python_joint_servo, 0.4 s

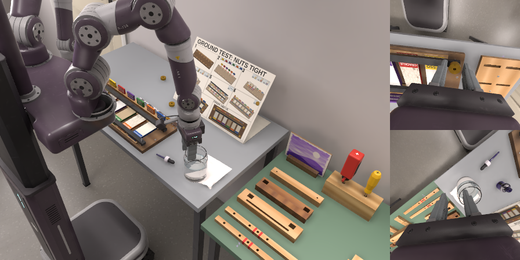R joints 51 18 37 114 1 11 -27, 242 -410 1000, 0 0 -100, 43 90 0, 37. L joints 32 38 48 110 0 -16 -35, 247 303 879, 0 0 -100, 7 100 0, 37. Torso joints 846. Base. Camera -330 -969 1828, 54 50 -68, 70 -72 2
right.servo_j([0.887, 0.312, 0.653, 1.985, 0.017, 0.188, -0.464])
right.gripper.move(0.037)
left.servo_j([0.555, 0.657, 0.835, 1.922, -0.007, -0.272, -0.616])
left.gripper.move(0.037)
torso.move(0.846)
base.move(0.000, 0.000, 0.000)

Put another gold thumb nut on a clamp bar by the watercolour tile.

right.servo_j([0.886, 0.314, 0.652, 1.983, 0.016, 0.190, -0.462])
left.servo_j([0.403, 0.555, 0.792, 1.995, -0.002, -0.200, -0.483])
